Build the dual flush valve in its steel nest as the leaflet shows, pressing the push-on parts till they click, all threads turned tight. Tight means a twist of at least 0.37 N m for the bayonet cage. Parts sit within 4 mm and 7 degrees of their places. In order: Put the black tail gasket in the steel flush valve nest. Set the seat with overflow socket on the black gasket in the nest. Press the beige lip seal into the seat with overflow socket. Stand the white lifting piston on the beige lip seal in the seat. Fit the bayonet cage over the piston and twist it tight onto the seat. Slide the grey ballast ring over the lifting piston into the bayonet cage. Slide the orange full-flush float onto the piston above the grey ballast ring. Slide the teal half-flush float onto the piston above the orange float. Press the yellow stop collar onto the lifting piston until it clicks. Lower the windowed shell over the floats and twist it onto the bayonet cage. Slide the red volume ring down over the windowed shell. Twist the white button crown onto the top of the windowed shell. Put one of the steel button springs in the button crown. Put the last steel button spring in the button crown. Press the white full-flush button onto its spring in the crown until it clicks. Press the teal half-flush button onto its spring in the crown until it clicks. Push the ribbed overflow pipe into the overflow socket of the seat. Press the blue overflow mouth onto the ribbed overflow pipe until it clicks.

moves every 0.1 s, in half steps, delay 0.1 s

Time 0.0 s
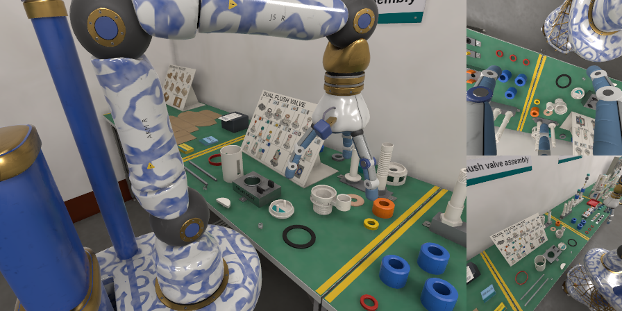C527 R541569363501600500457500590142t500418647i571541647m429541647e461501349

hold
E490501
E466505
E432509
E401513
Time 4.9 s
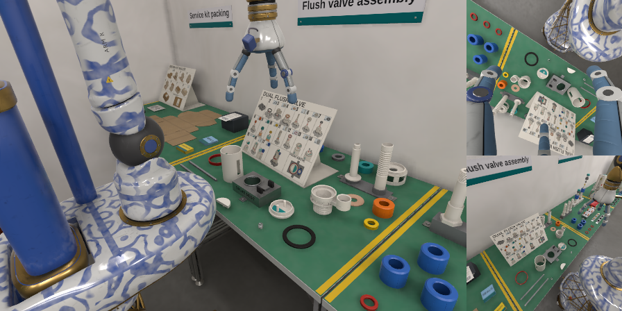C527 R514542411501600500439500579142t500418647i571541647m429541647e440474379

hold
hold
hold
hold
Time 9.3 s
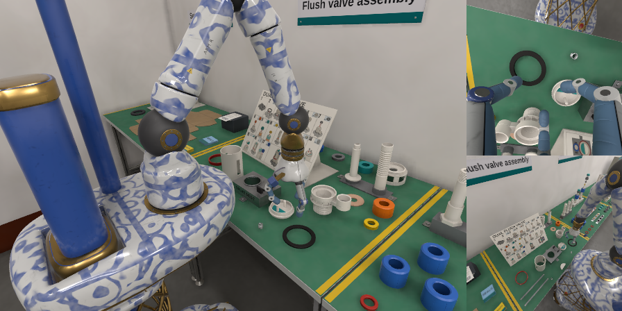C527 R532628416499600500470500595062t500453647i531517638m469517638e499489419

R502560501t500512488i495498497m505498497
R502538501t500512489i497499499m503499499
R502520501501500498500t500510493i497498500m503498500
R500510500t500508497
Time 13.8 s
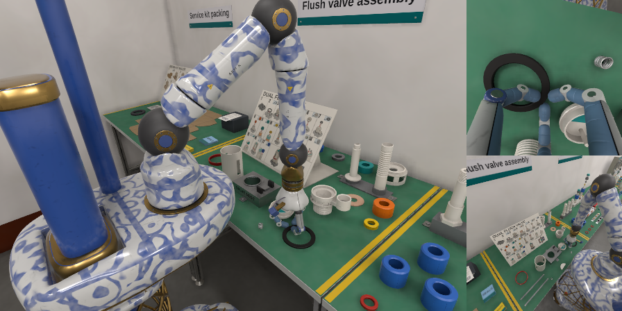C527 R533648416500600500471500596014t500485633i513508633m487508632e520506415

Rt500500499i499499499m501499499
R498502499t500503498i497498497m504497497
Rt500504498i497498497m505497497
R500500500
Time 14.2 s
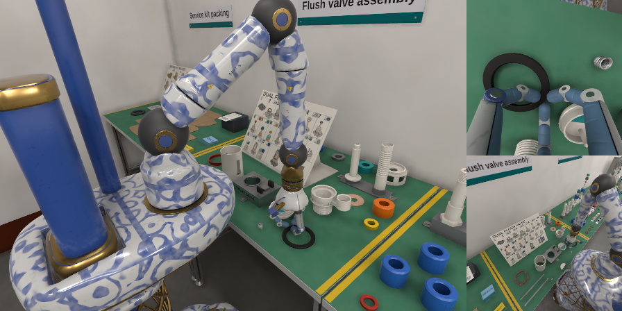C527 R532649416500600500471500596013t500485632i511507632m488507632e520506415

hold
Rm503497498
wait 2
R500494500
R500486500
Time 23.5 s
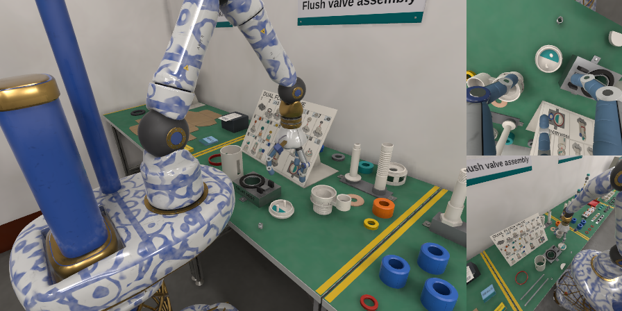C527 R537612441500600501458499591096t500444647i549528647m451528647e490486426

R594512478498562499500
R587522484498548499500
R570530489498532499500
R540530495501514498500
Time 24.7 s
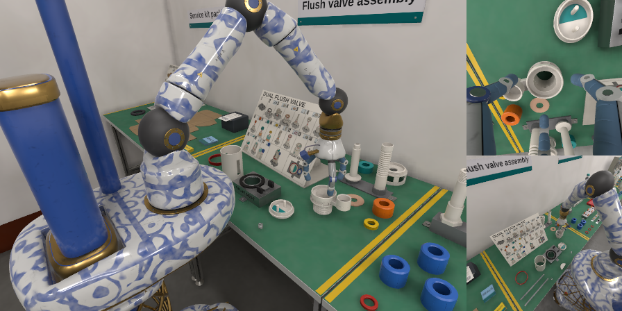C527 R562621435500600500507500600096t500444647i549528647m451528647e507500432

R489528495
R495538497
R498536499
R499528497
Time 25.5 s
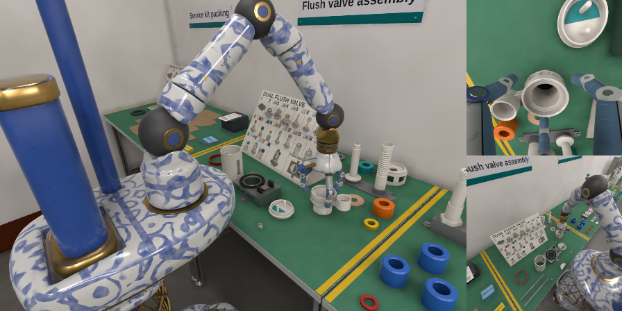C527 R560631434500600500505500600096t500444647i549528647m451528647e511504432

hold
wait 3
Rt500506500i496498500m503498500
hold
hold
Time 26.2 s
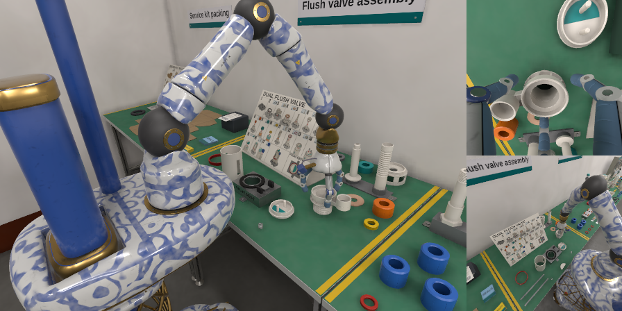C527 R560631435500600500505500600092t500447647i547527647m452527647e511504433

Rt500504500i496498500m504498500
Rt500504500i496498500
Rt500504500i496498500m504498500
Rt500505499i496497499m504498499
Rt500505498i496497500m504498500
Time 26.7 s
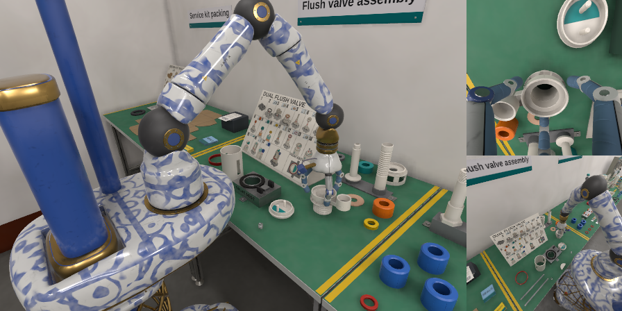C527 R560631435500600500505500600081t500453647i542525647m457525647e511504433

Rt500505496i496497498m504498499
Rt500505494i496498497m504497498
Rt500501500i495497495m499500500
Rt500509500i487493498m512492498
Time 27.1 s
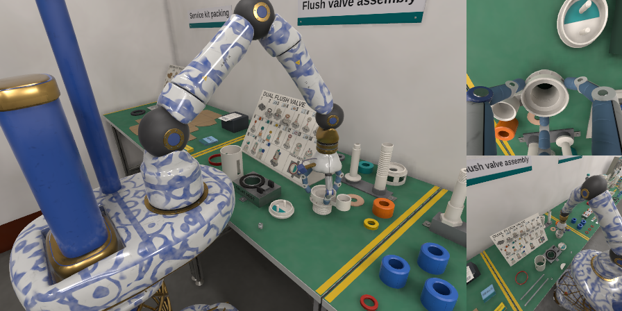C527 R560631435500600500505500600073t500458643i538522645m460524646e511505433

Rt500519497i476486494m526485493
Rt500528491i468481490m538479486
Ri468481488m536479486
hold
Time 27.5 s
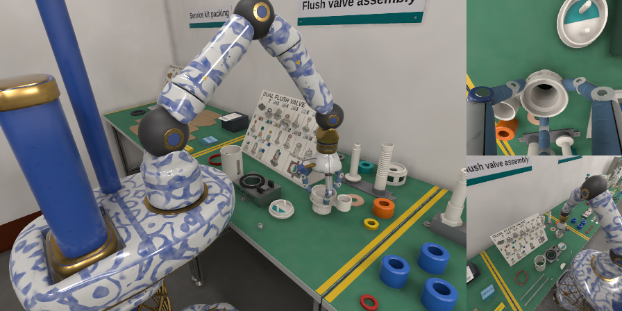C527 R560631435500600500505500600069t500459644i536520645m461523646e511504433

hold
R500492500i467483487
R500482500
R500466500
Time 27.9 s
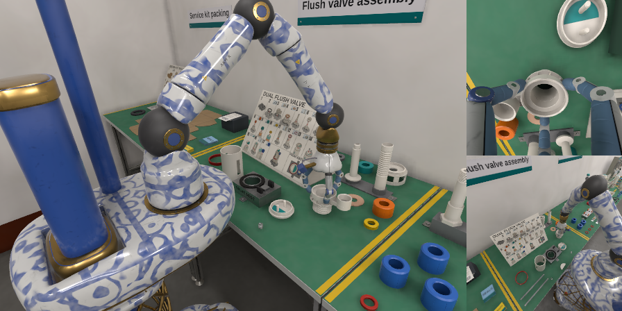C527 R560630435500600500505500600068t500460644i536520645m461523646e511504433

R495454502
R475442510
R452436522498502499500
R426440536
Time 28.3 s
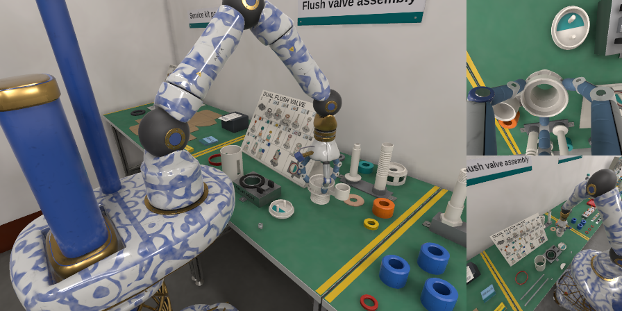C527 R557620436500600500505500600068t500460644i536520645m461523646e505498432

R407450547498504499500
R397462555497506501500
R395472559497506501500m534478486
R394482565497506501500
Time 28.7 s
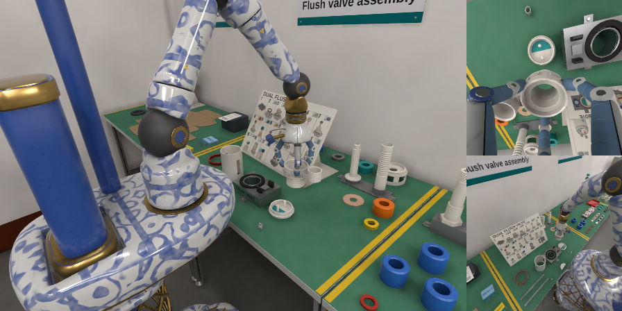C527 R537610446501600499509501600068t500460644i536520645m461523646e488488432

R397488569497506501500e429484515
R401498573497504501500
R408510574497504501500
R427526561
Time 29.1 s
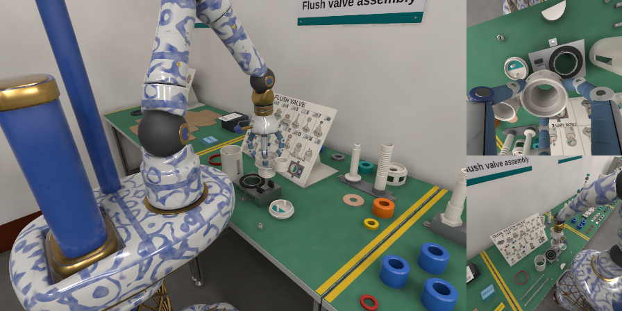C527 R515609461501600497512503599068t500460644i535520645m461523646e473484435

R451536543500502500500
R476536522
R492528507
R500518500
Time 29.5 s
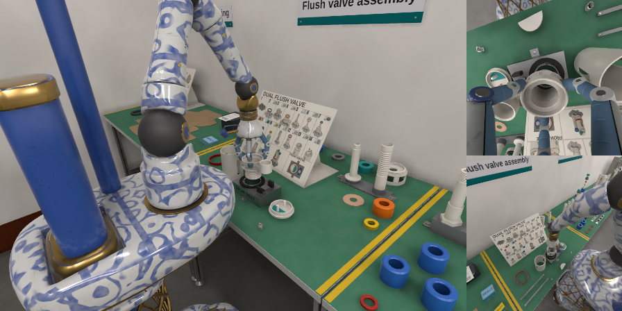C527 R506616469501600496514504599068t500460644i535520645m461523646e469487442

hold
R500502500
hold
hold
hold
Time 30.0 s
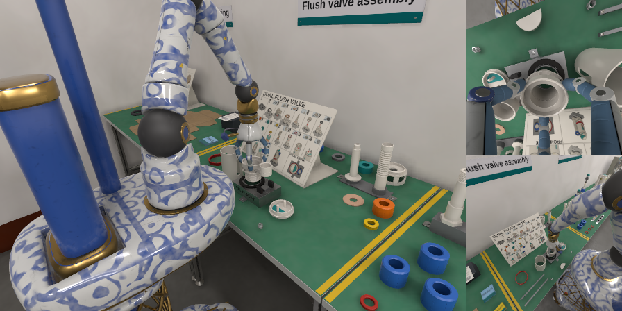C527 R506618469501600496514503599068t500460644i535520645m461523646e470488443

R498500499501500503500
R496504500500500504500
R496510500500500504500
R497514501
R498514499
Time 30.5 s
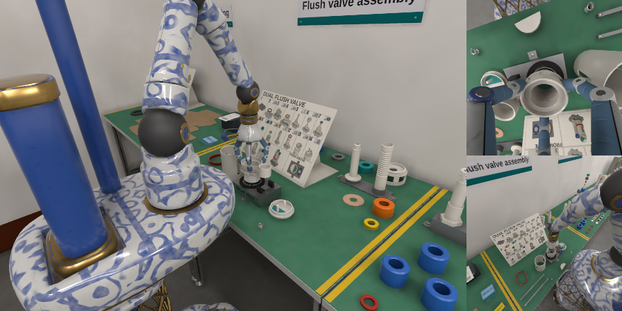C527 R505619469498600497514503599068t500460644i535520645m461523646e471489444

R498512499m534477485
R500510500
hold
R500502500
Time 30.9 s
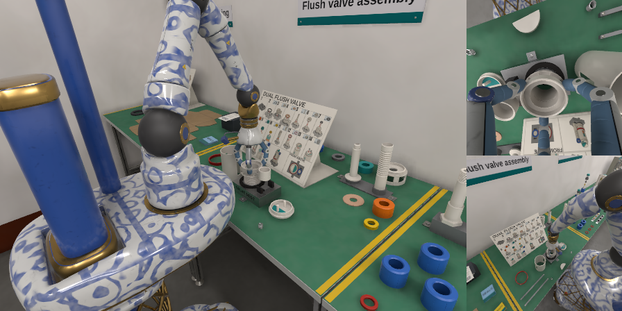C527 R505622469498600497514503599068t500459644i535520645m460522646e473490446

hold
Rt500527490i469482488m535478486
hold
R498502499
R498508499
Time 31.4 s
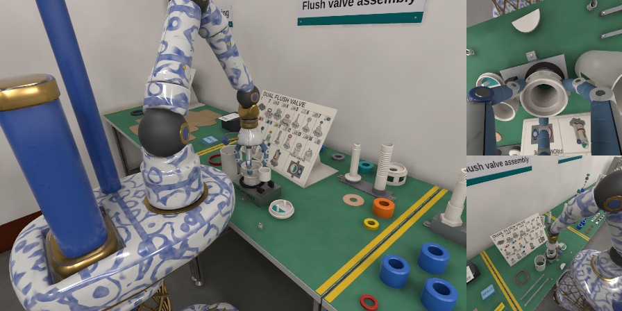C527 R505622469498600497514503599068t500460644i535520645m460522646e473491446

R499514497
R499520497
R500526500
R500526500
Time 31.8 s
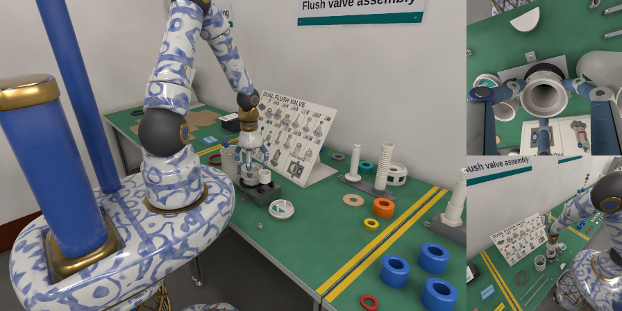C527 R505625469498600497513503599068t500460644i535521646m460522646e474492447

R498522499
R499516497
R499512497
hold
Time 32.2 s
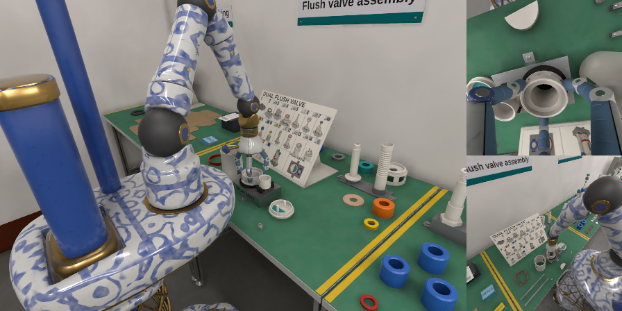C527 R505630469498600497514503599068t500460644i535521646m460522646e477495450

hold
R500500500t500521494i476485492m527483491
R500496500t500507499i492495499m510494499
R500492500t500500501i500500501m500500501
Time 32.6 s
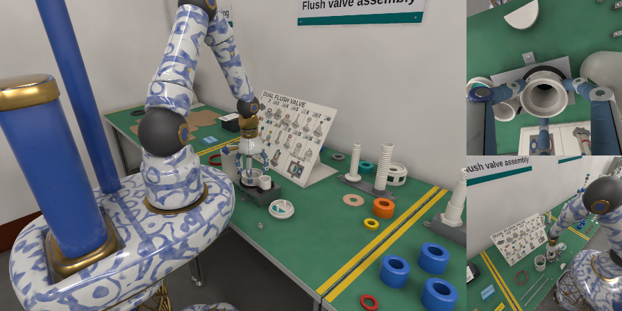C527 R505630469499600497514503599068t500460644i535520646m460522646e477495450

R500488500t500499502i501501501m499500500
R500482500t500499502i501501500m499500500
R500478500t500498501i501501500m499500499
R500474500t500497501i503501500m498501500
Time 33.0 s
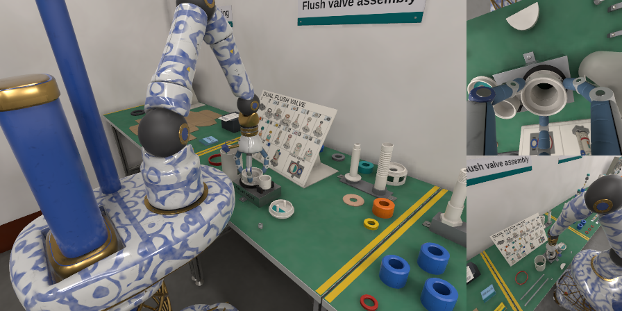C527 R505628469498600497514503599073t500457646i537522647m458524647e476494449

R500474500t500496500
R498480499t500496500i503502500m500501500
R500488500i503502500m501500500e487496498
hold
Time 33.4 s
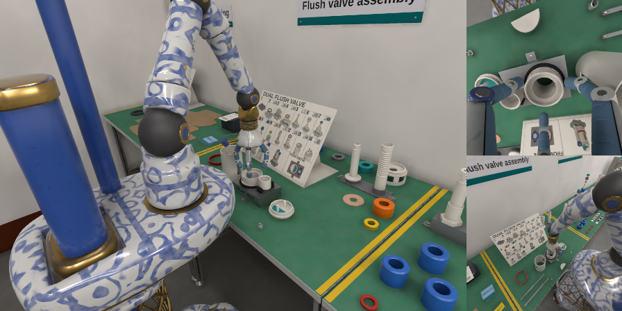C527 R505623469498600497514503599079t500453647i539523647m457524647e474491446

hold
hold
R508486497t500503500i498498500m502499500
R519474492500498500500t500508495i493495494m507496496
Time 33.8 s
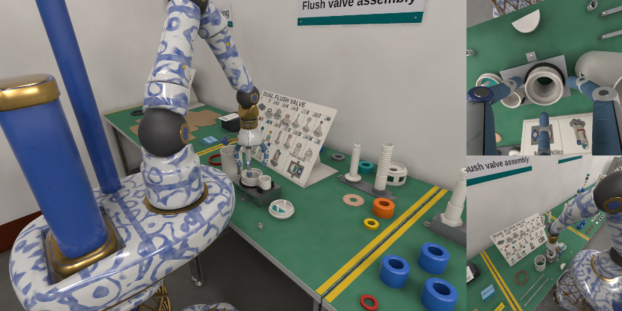C527 R505623469498600497514503599081t500452647i541524647m457524647e472491446

R544474481500492500500t500512490i490494490m510494491
R572482470502484501500t500512489i490494488m510494490
R598494462502474501500t500512491i490494491m511494490
R614502456502468501500t500509495i490495495m510494494
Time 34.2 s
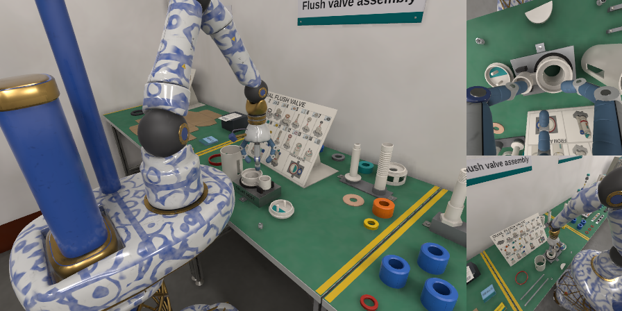C527 R514618465498600497508503600057t500464638i531518638m467519639e476489442

R622510458502462501500t500505497i496498498m508495496
R625516460503458499500t500502499i497499499m502499498
R625520464503456499500t500502499i498499499m502499499e582542486
R624524468503456499500t500497503i494497498m506497498e581548487
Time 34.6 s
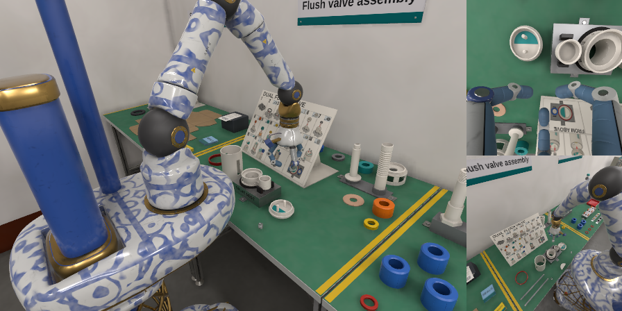C527 R540619456498600498481501598038t500472633i524514633m477513633e494494438

R625528475503456499500t500507497i482489489m518490489
R627532480504456497500t500505498i496497498m504498498
R625542488504460497500t500502498i504502502m496503502
R613550496504466497500t500498501
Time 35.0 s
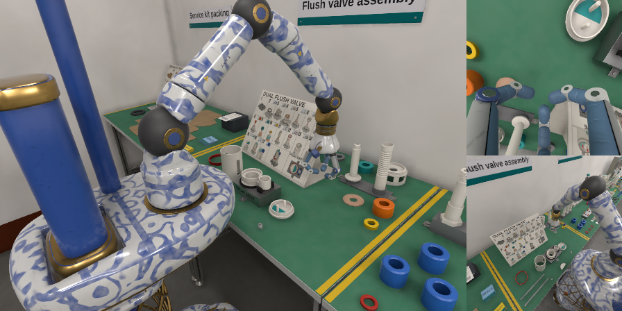C527 R566625450498600499450500587018t500477632i512507627m488507627e512506434

R579562502502474496500
R539566505502482496500
R513554506
R501536503
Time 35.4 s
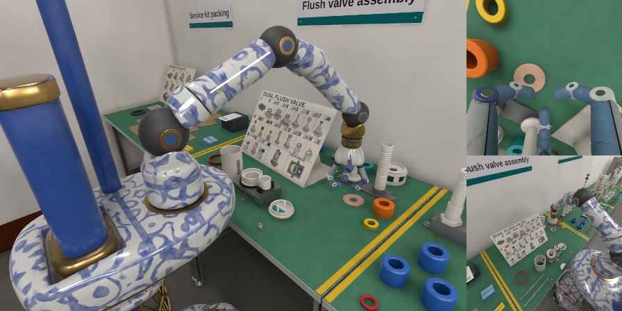C527 R584637450499600500434500575033t500475633i521512632m479513632e525523432

R499520502501498498500
hold
R499502502
hold
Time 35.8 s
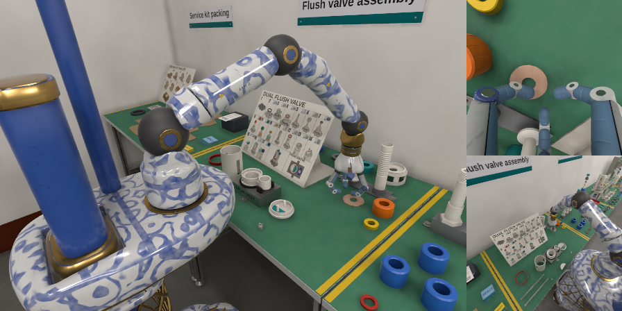C527 R584642450500600500433500574034t500475633i521512632m479513632e526527432

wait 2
R501502498
R504504497
R506506496
R505508498
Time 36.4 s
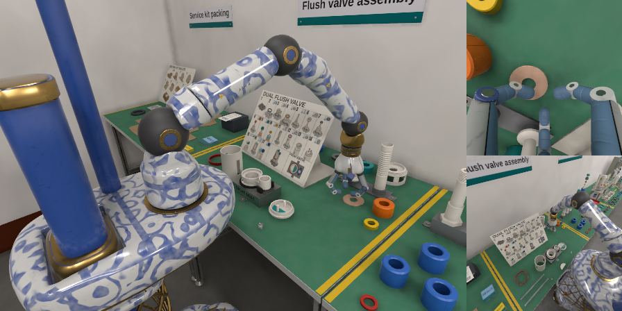C527 R584643450500600500433500574034t500475633i521512632m479513632e527527432

R503510499
R501510498
R501510498
R500512500
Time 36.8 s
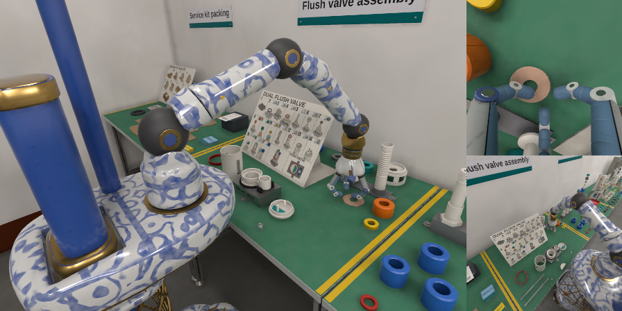C527 R585645449500600500433500574034t500475633i521512632m479513632e527529432

R500512500
R500508500
R498506499
R498506499
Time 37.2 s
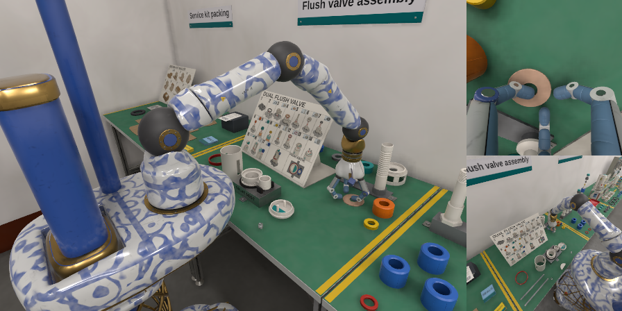C527 R585647449500600500433500574034t500475633i521512632m479513632e528531432

R500506500
R500506500
R500500500
Rm499500501
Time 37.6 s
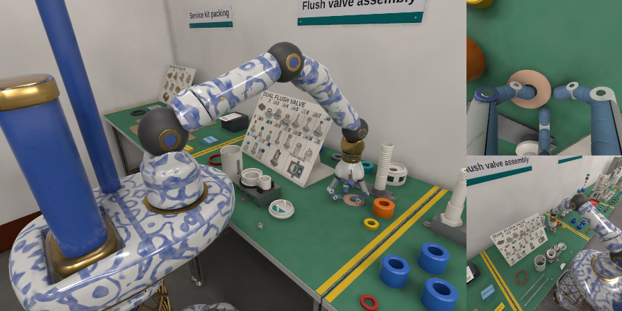C527 R585648449500600500433500574033t500475632i521512632m479513632e528531432

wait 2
Rt500500501
hold
Rt500503500i497499500m502498500
Rt500505500i496498500m504497500
hold
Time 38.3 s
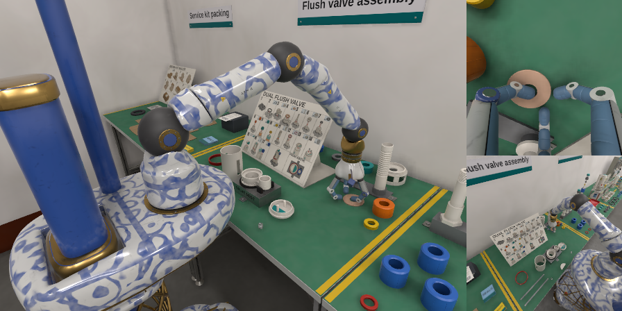C527 R585648449500600500433500574031t500476633i520512632m479512633e528531432

Rt500504500i496498500m504498500
Rt500503500i496498500m504498500
Rt500503500i501500500m504498500
Rt500499500i500499500m501500500
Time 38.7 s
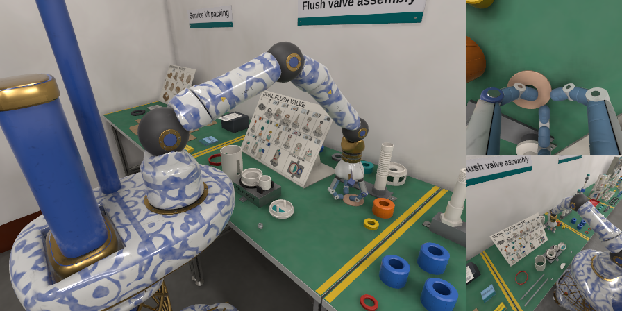C527 R585648449500600500433500574023t500481633i516510633m483510633e528531432

Rt500501499i497498498m503498498
Rt500502498i495497497m504497497
R500502500
Rm504497498
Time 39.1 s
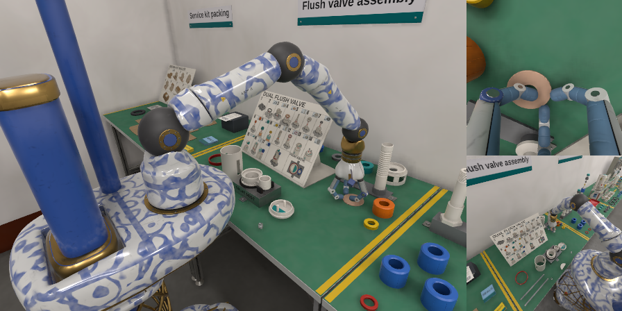C527 R585648449500600500433500574022t500481632i516509632m484509632e528531432

Rt500503499i496497498
hold
R500498500
R500494500
R500488500
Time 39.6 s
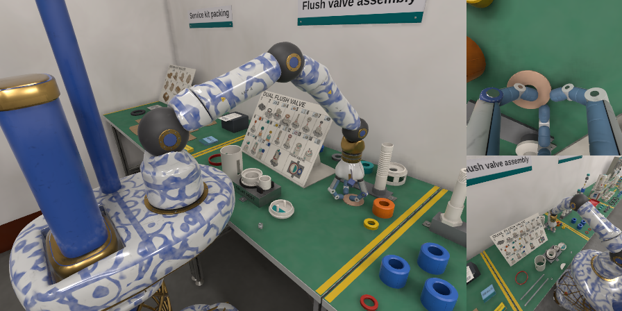C527 R585648449500600500433500574021t500481632i516509632m484509632e528531432

R500482500
R500478500
R498474499
R496466500
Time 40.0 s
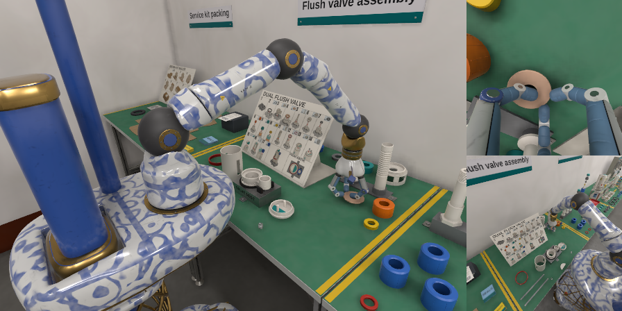C527 R585644449500600500433500574021t500481633i516509632m484509632e527528432

R488456503
R475448506
R459444512
R443444517
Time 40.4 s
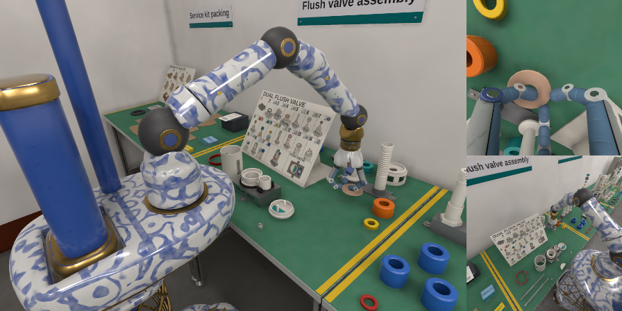C527 R582636450500600500433500574021t500481633i516509632m484509632e524521431

R428450521
R418454523499498502500
R411460524
R408468525499498502500
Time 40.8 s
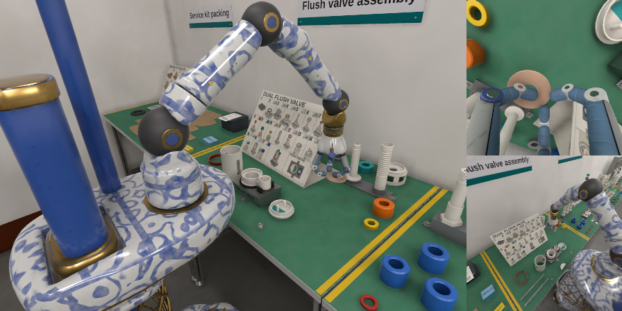C527 R568625454501600500432500574021t500481633i516509632m484509632e514507433

R408474527
R408478527499498502500e440460516
R405482528499496502500e440464516
R405486528t500503498i497497498m503496498e442470510
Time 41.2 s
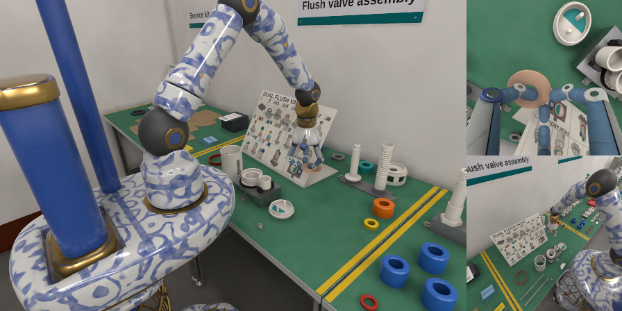C527 R548619460500600500431500573021t500481633i516509632m484509632e501496435

R406490526499498502500e446474506
R405492528499498502500
R405496528
R405500528499498502500
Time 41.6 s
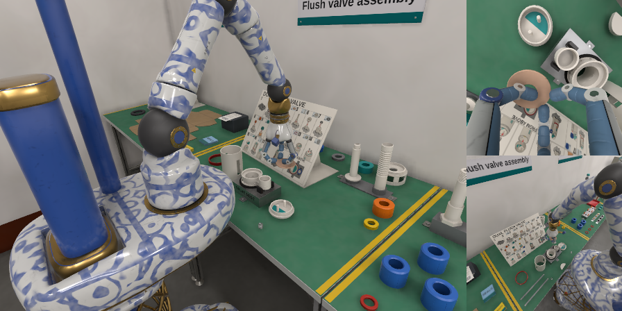C527 R528617466500600500430500571021t500480633i515509632m484508632e489490436

R405506528
R410512526
R426520520
R447524515
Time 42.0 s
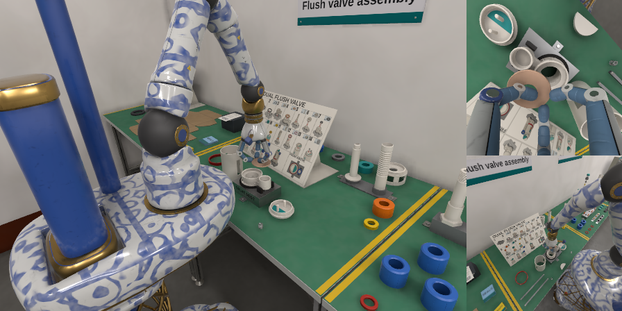C527 R508618472500600500429500571021t500480633i515509632m484508632e479488439

R474524508500498500500i498497499
R492522503
R498514499
R500506500
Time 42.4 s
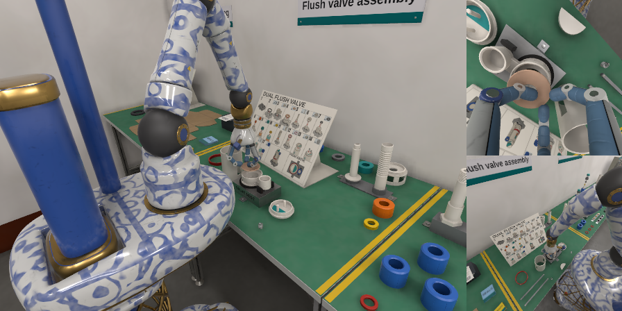C527 R501624474500600499429500570021t500480633i516508632m484508632e477490443

hold
hold
hold
R503502499503500504500
